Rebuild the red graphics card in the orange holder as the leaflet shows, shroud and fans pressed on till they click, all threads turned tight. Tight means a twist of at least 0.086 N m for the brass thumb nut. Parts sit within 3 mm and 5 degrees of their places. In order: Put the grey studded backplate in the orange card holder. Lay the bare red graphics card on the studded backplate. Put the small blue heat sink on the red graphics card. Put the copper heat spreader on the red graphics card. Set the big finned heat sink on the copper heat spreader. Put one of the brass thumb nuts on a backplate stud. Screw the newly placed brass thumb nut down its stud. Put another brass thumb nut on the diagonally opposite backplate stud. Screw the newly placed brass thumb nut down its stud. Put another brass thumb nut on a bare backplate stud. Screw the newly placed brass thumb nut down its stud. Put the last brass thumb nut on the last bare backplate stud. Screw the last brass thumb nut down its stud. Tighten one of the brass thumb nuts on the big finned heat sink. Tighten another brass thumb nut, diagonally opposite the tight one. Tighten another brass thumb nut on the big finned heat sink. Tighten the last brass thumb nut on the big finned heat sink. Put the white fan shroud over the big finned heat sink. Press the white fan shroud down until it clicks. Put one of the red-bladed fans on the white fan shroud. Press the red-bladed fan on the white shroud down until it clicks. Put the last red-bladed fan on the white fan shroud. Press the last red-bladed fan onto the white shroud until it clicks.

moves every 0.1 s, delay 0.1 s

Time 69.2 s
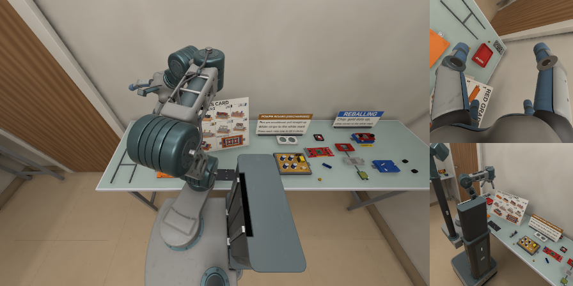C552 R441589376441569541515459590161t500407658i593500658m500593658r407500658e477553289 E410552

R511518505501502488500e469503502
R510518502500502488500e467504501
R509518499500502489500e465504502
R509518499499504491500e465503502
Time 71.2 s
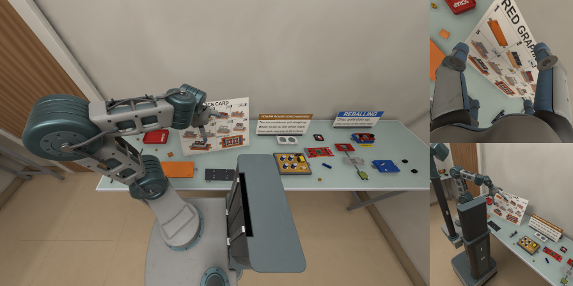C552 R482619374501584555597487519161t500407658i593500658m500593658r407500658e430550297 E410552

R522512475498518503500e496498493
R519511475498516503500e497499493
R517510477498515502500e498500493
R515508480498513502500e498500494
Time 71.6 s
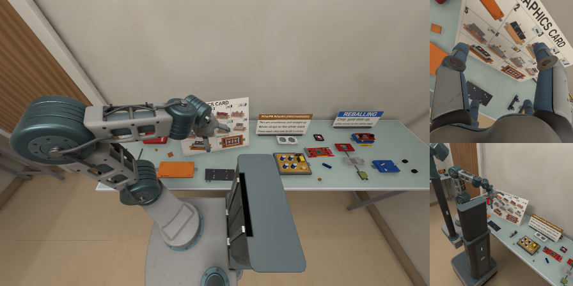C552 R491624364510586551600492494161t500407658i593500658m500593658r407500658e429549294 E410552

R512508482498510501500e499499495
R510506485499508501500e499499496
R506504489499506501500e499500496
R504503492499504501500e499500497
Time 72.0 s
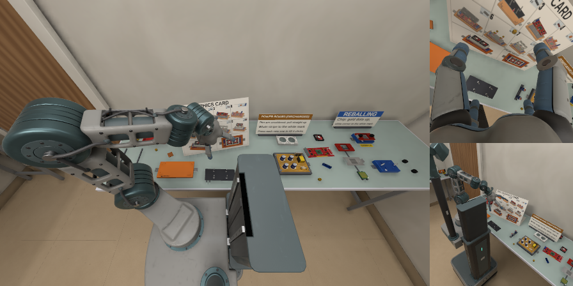C552 R496627357515587548598494480161t500407658i593500658m500593658r407500658e429549292 E410552

R502501496499502500500
hold
hold
R500500501493500502500
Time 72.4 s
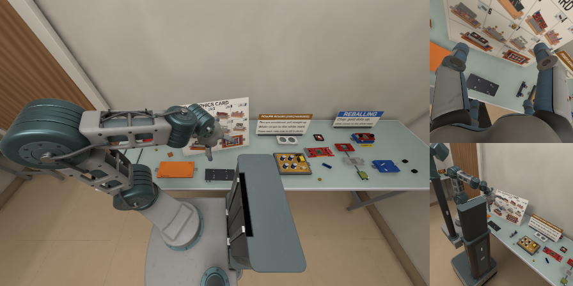C552 R497628355516587546597494477161t500407658i593500658m500593658r407500658e429549292 E410552

R501500502485500505500
R502500503476500508500
R502499503471500510500
R501499503474500509500
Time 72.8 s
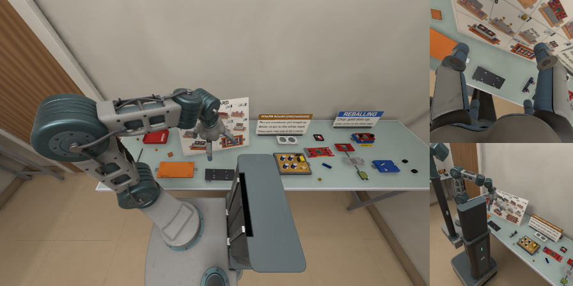C552 R497628355508597523598497478161t500407658i593500658m500593658r407500658e435549296 E410552

R500499503481500507500
R499500501490500504500
hold
R500500500
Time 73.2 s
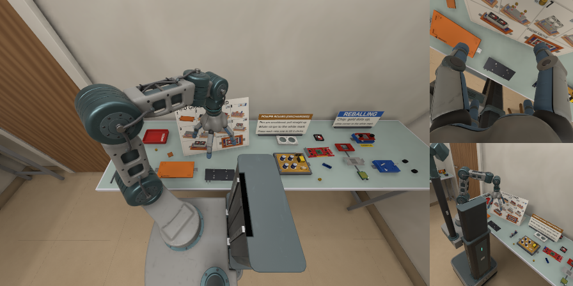C552 R497628355500600500598500478161t500407658i593500658m500593658r407500658e445550306 E410552

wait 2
Ri502500499r498500499
Ri510500495r490500495
Ri519500490r481500490
Ri518500490r482500490
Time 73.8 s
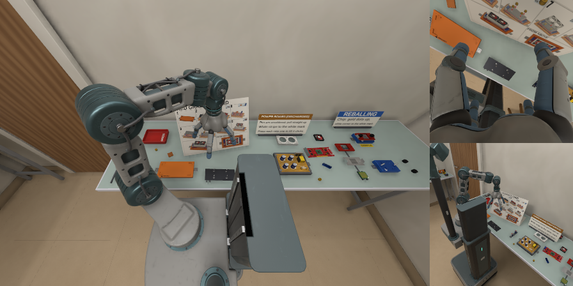C552 R497628355500600500598500479161t500407658i596500656m500593658r404500656e445550306 E410552

Ri519500487r481500487
Ri515500488r485500488
hold
hold
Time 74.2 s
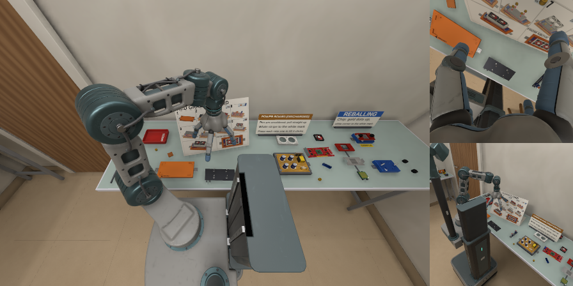C552 R497628355500600500598500479161t500407658i618500643m500593658r382500643e445550306 E410552

Ri502500499
R501505498502501499500t500512500i501500499m500488500
R503513494507503497500r499500500
R506525488513505494500t500511499m500489499
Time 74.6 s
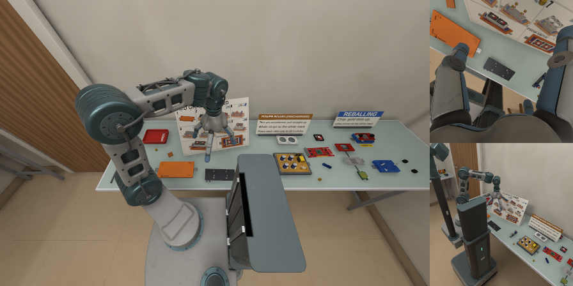C552 R497629355500600501598500478161t500409658i624500638m500591658r377500638e445550306 E410552

R510538482520508493500t500510499m500490499
R512547479519510494500t500512500m500489500
R513551479511511498500t500513500m500488500
R514551480499511504500t500513500m500488500
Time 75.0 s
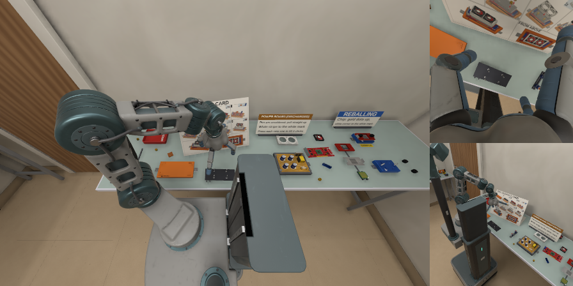C552 R501643349510597524595498468131t500426657i624500638m500576657r376500638e441549299 E410552

R516549482486510511500t500512500m500488500
R514541485481508513500t500505500m500488500
R509529490483506511500t500505500m500495500
R504516494489503507500m500495500
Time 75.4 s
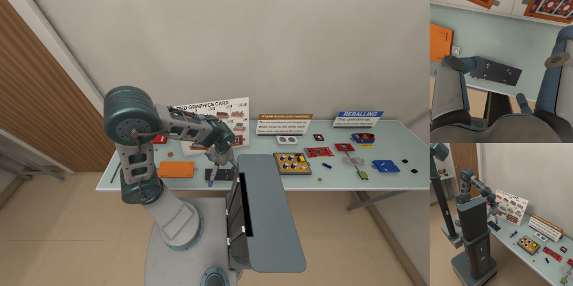C552 R507663341500600510589504455103t500440657i624500638m500562658r376500638e457553309 E410552

R502506497495501503500t500505500m500494500
Rt500513498i497500503m500480497r503500503
Rt500505500i499500500m500494500r501500500
Rt500497500m500504500
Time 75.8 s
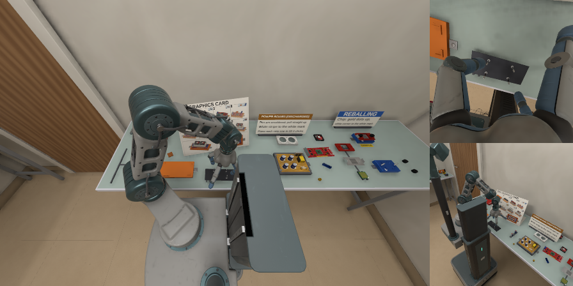C552 R508667339494600500587505452088t500447657i624500638m500553657r376500638e464555314 E410552

Rt500493501
Ri501500499r499500499
hold
hold
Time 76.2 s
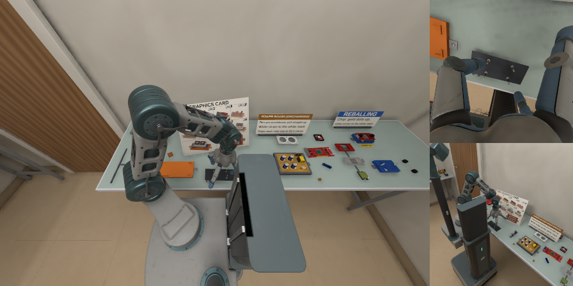C552 R508667339494600500587505452093t500444657i624500639m500556657r376500639e464555314 E410552

hold
R496506499500501500500
R494513497
R494520497500501500500
R496522498
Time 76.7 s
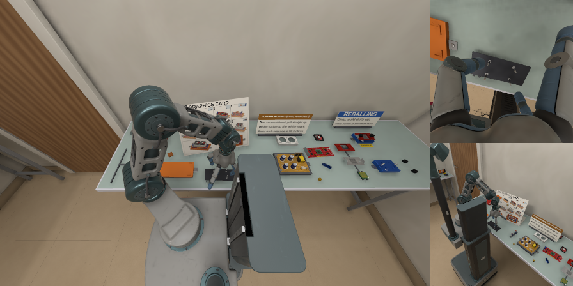C552 R507670339494600500587505451094t500444657i624500638m500556657r376500638e464556314 E410552

R498519499
R499514499
R500508500
hold
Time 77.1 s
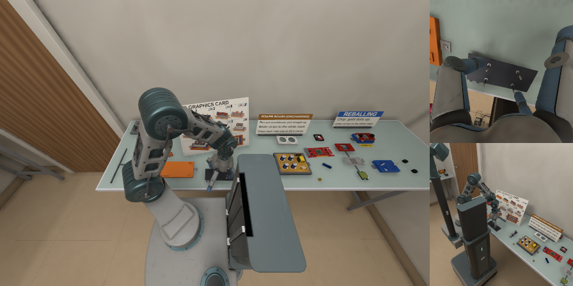C552 R506678338494600500587505451094t500444657i624500638m500556657r376500638e468558316 E410552

R500500500
hold
hold
Rt500512500m500488500
hold
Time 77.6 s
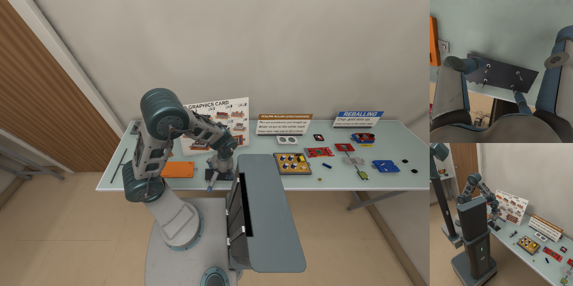C552 R506678338494600500587505451093t500444657i624500638m500556657r376500638e468558316 E410552

Rt500512500m500488500
Rt500501500m500498500
Rt500503499i498500502m500492499r502500502
Ri495500505m500491498r505500505
Rt500505499i493500506m500490498r507500506
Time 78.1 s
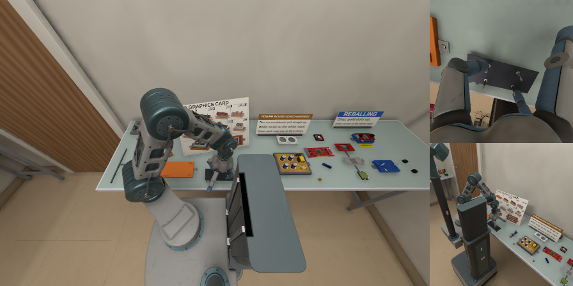C552 R506678338494600500587505451081t500451658i623500639m500551658r377500639e468558316 E410552

Rt500506499i493500506r507500506
Ri495500504m500492499r505500504
Ri495500504r505500504
hold
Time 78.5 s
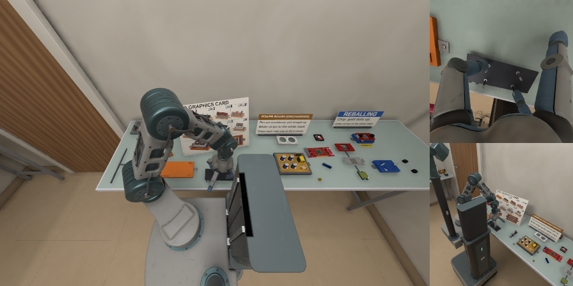C552 R506678338494600500587505451080t500451658i616500645m500550658r384500645e468558316 E410552

R500498500
R500492500
R499484500
R494476501
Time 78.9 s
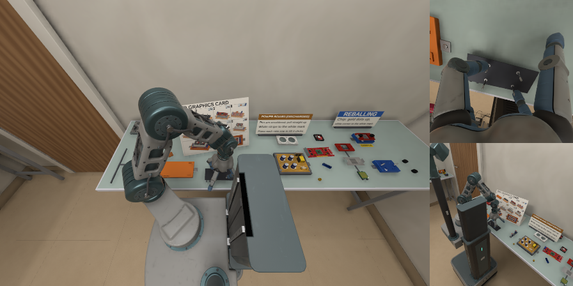C552 R506676338494600500587505451080t500451658i613500648m500550658r387500648e468558315 E410552

R485473502
R468478504500500499500
R452486506
R443491506500499499500
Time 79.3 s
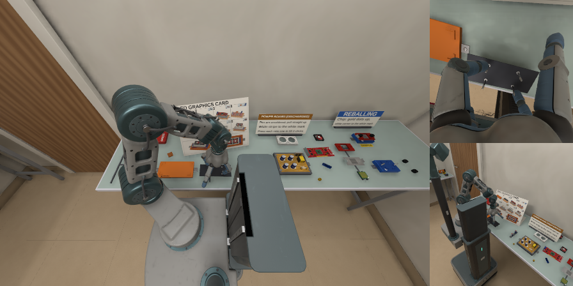C552 R496667340495600500587504451080t500452658i613500648m500550658r387500648e457553311 E410552

R442494506500499499500
R441498507500500499500
R441502507500500499500
R442507507500499499500
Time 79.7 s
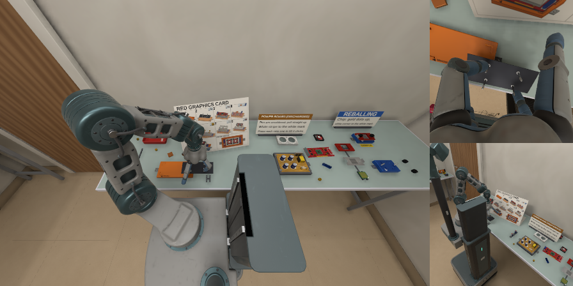C552 R472665342498600500587502451080t500452658i613500648m500550658r387500648e442550303 E410552

R444510507500499499500e484503490
R449511506
R457509504500500499500
R470507504
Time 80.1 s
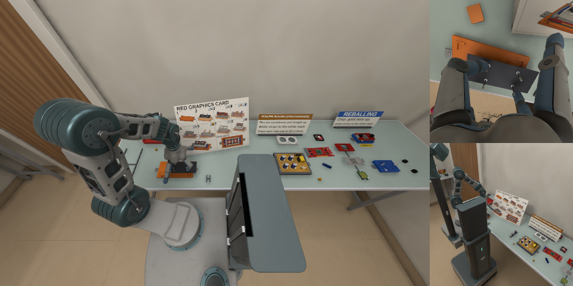C552 R450669345500600500587500452080t500452658i613500648m500550658r387500648e435551299 E410552

R481504503
R491501501
R497500500
hold
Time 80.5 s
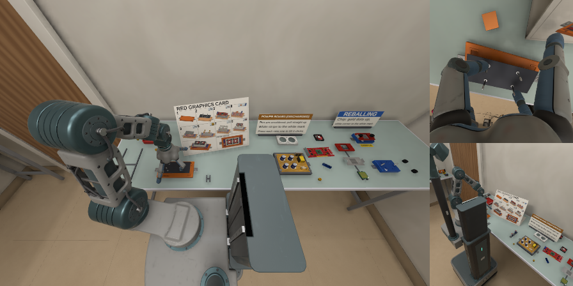C552 R443671346501600500587500451080t500452658i613500648m500550658r387500648e432552299 E410552

hold
hold
hold
hold
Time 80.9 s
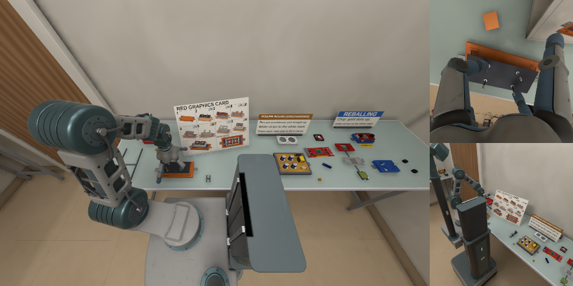C552 R443671346500600500587500452080t500452658i613500648m500550658r387500648e432552299 E410552

R500503501500500499500
R501506502499501498500
R501507502498501497500
R501506501
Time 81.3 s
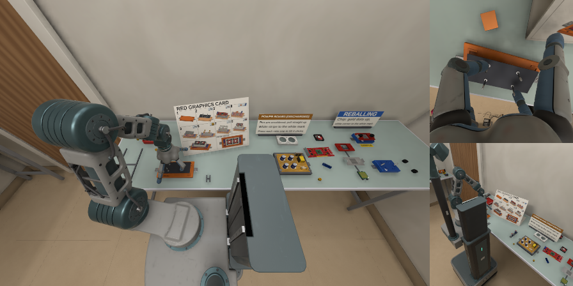C552 R443672346502600499587498451080t500452658i613500648m500550658r387500648e432552300 E410552

R500505500
R500504500
R500504500
R500504500
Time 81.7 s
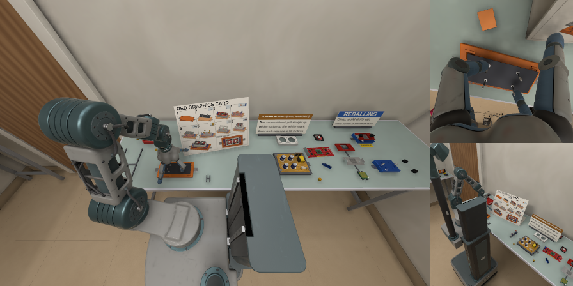C552 R443675346503600498587496451080t500452658i613500648m500550658r387500648e432553303 E410552

R499502501
R498500502
R499501502501500501500
R500503500502500503500
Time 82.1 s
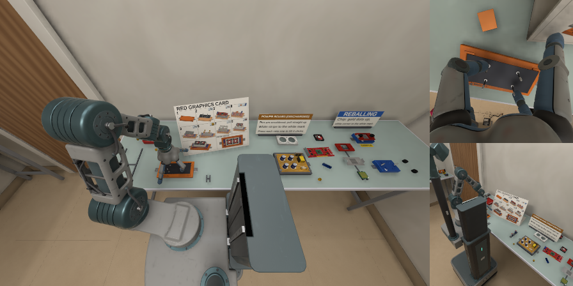C552 R443675347503600498587496451080t500452658i613500648m500550658r387500648e432553304 E410552

R501503499502501503500
hold
hold
R500500500
hold
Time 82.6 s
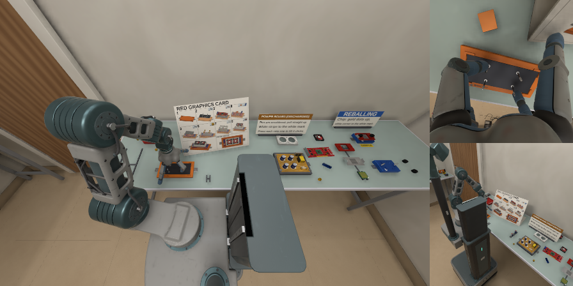C552 R443676347500600500587500450081t500451657i613500648m500551658r387500648e433553304 E410552

hold
Rt500502499m500495499
Rt500499500m500499500
Rt500498500m500502500
Rt500496500m500504500
Rt500492500i503500498m500507500r497500498
Rt500494500i507500494r493500494
Rm500502500
Ri506500495r494500495
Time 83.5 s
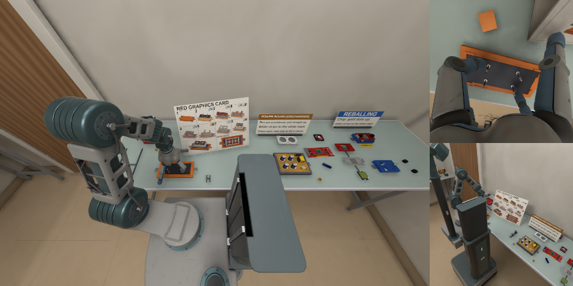C552 R443676347500600500587500450094t500444657i615500646m500557658r385500646e433553304 E410552

Ri506500495r494500495
hold
R500497500
R500490500i502500498r498500498
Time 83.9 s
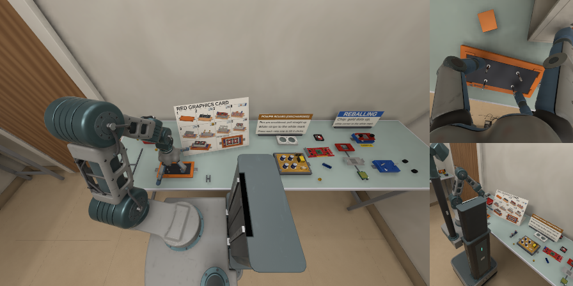C552 R443676347500600500587500450095t500444657i622500640m500557658r378500640e433553304 E410552

R500485500
R500485499
R500489499
hold
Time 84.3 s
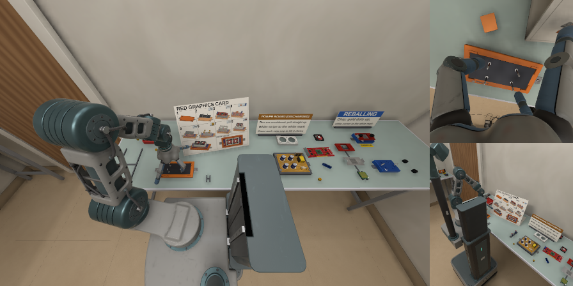C552 R443671347500600501587500450094t500444657i624500638m500557658r376500638e432552300 E410552

R500499500
hold
hold
hold
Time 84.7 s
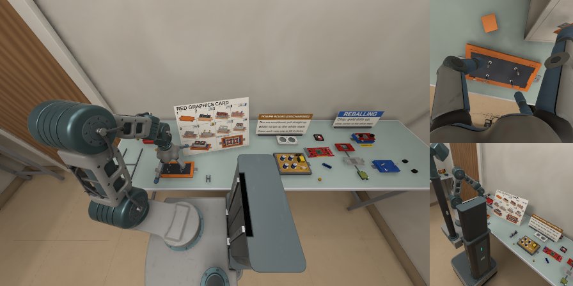C552 R443670347500600500587500450094t500444657i624500638m500557658r376500638e432551299 E410552

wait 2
R500491500t500512500m500488500
R503483500501500500500
R519481499505500500500t500512500m500488500
R536485499510500500500t500512500m500487500
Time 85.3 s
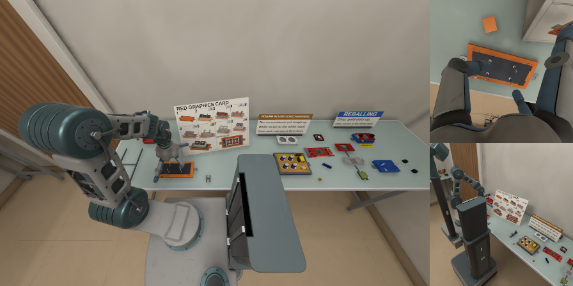C552 R444666347500600502587501450075t500454658i624500638m500547658r376500638e431551296 E410552

R549490499513500500500t500512500m500487500e507498482
R554493499514500500500t500512500m500487500
R556494498512500498500t500512500m500486500
R556494499510501496500t500512500m500486500
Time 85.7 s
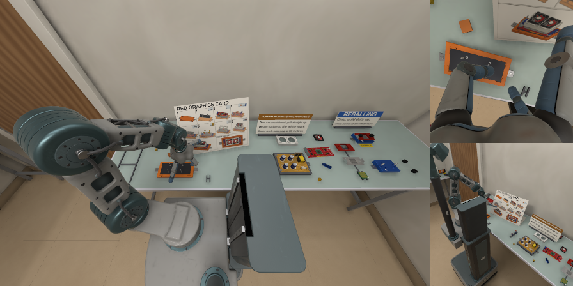C552 R464662347500598520587510451046t500468658i624500638m500533658r376500638e434550290 E410552

R555495500508501494500t500513500m500486500
R555494499507501493500t500503499m500495498
R555494499506501491500t500506498i497500503m500491496r503500503
R554494500507502490500t500502500i500500499m500497499r500500499
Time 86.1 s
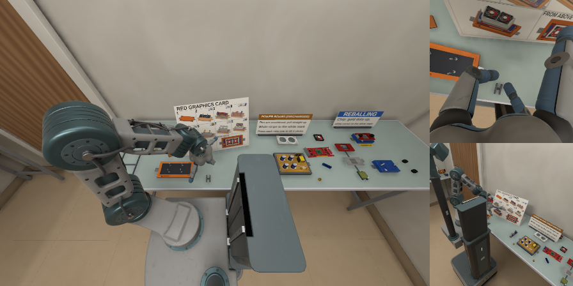C552 R488659347508595531587508452022t500479657i624500638m500520657r376500638e439550292 E410552

R551495500507502490500t500505499i498500501m500493498r502500501e516501513
R547495499507502490500t500504499i496500504m500495499r504500504e516500515
R536497500506501492500t500501501i501500499m500500502r499500499e513500510
R523498499504501495500t500501500i501500499m500500501r499500499e510501506
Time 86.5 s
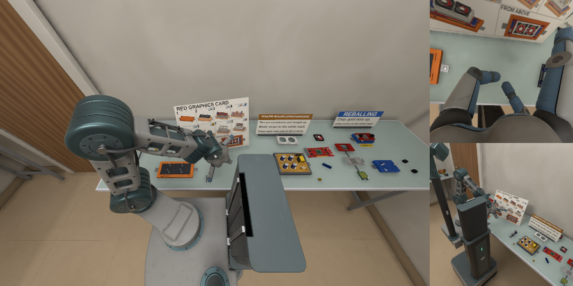C552 R508657347522589540587501450010t500485656i621500641m500513655r379500641e446551297 E410552

R510499499502500497500t500498501i503500497m500503502r497500497e504500503
R503499501t500499501
Rt500499501
hold
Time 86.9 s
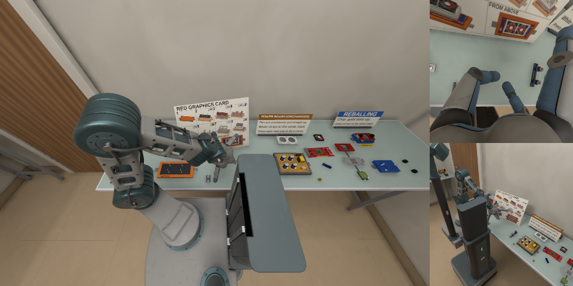C552 R513656347525587542587499450014t500483658i624500638m500516657r376500638e449551299 E410552

hold
B498500500
B491500500
B480500500
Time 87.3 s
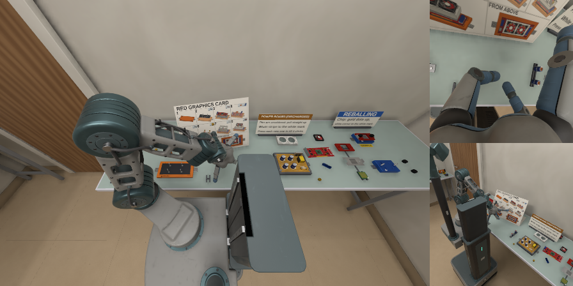C552 R513656347525587542587499450014t500483658i624500638m500516657r376500638e449551299 E410552

B470500500
B461500500
B452500500
B445500500
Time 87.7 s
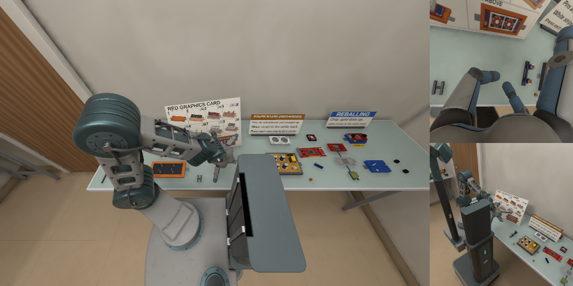C552 R513656347525587542587499450014t500483658i624500638m500516657r376500638e447551299 E410552

B440500500
B436500500
B433500500
B433500500
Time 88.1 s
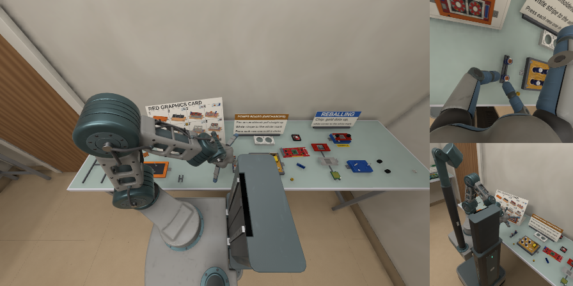C552 R513656347525587542587499450014t500483658i624500638m500516657r376500638e445551299 E410552

B434500500
B436500500
B440500500
B446500500
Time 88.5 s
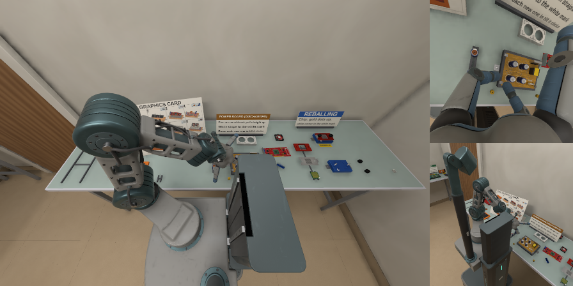C552 R513656347525587542587499450014t500483658i624500638m500516657r376500638e445551299 E410552

B454500500
B462500500
B471500500
B481500500
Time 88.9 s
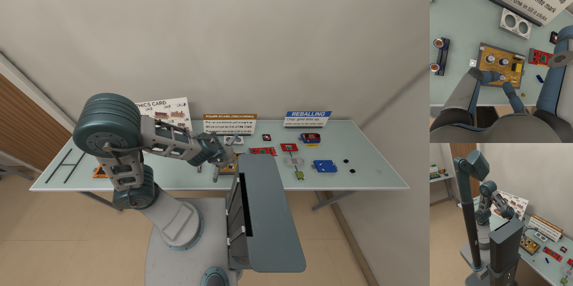C552 R513656347525587542587500450014t500483658i624500638m500516657r376500638e447551299 E410552

B491500500
hold
hold
hold
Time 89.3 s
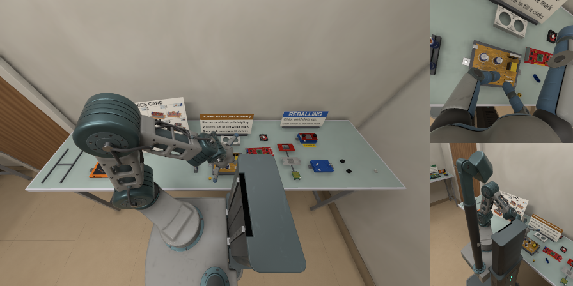C552 R513656347525587542587499450014t500483658i624500638m500516657r376500638e449551299 E410552

hold
R507500505500498498500
R515501511499495496500e512501511
R526502519497491493500e521502520
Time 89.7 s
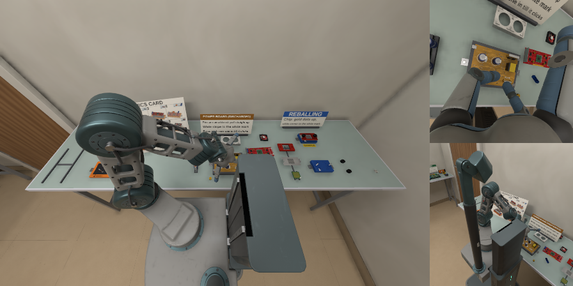C552 R515656348526587543588498452014t500483658i624500638m500516657r376500638e450551299 E410552

R535503526495488491500e528505524
R540506530491486491500e533509527
R541510531485486493500
R541514531478486496500
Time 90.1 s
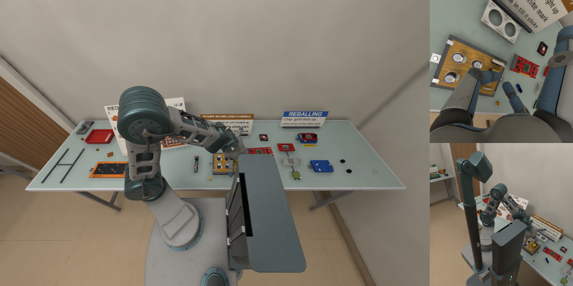C552 R529658359528588538594483469014t500483658i624500638m500516657r376500638e461553309 E410552

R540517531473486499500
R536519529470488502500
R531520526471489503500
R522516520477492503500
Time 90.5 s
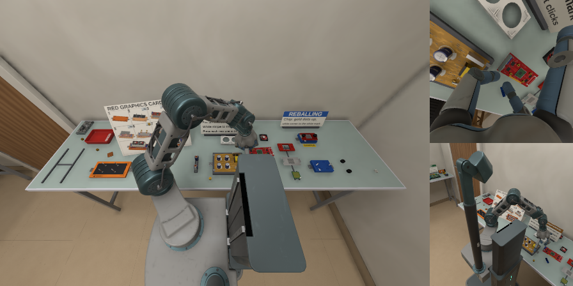C552 R545666370523597506597477496014t500483658i624500638m500516657r376500638e478562328 E410552

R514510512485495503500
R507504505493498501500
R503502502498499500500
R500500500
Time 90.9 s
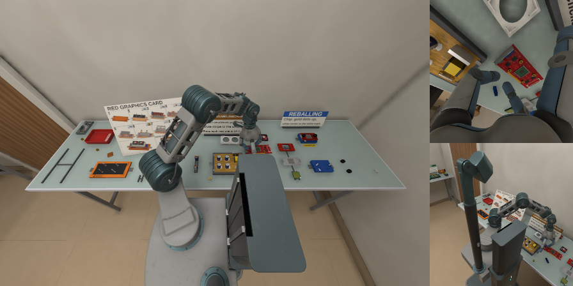C552 R550670374520597489598481507014t500483658i624500638m500516657r376500638e488572343 E410552

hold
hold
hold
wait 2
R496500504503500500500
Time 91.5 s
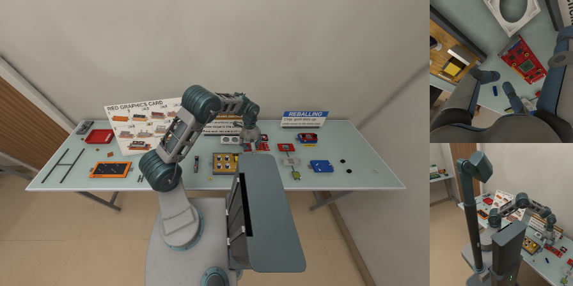C552 R550670374520597489598481507014t500483658i624500638m500516657r376500638e488572343 E410552

R492500509507500500500
R488500514512499501500
R486500518514498501500
R487500515513499501500
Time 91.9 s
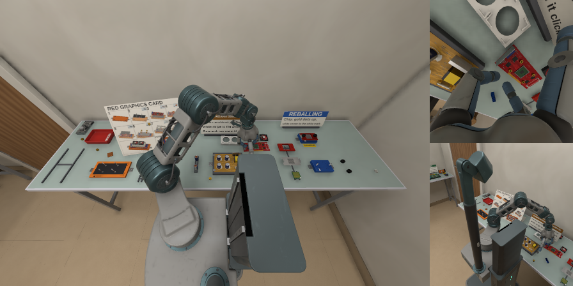C552 R547670379519598501598481506014t500483658i624500638m500516657r376500638e486570341 E410552

R490499511509499501500
R496500505505500501500
R499500502
hold
